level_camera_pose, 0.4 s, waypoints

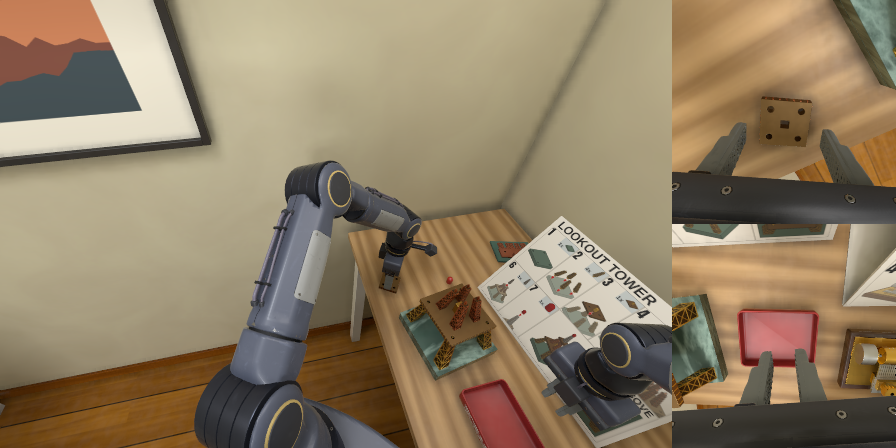R 400 616 161, 1 100 1, 33 0 -94, 21. L 165 754 536, 0 100 0, -36 0 -93, 74. Base. Camera 801, 0 71 71, 100 0 0
R600654290501600501533500406021 L541689384500600500464500407074 B500500500

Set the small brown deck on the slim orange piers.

R601655288500600500533500406021
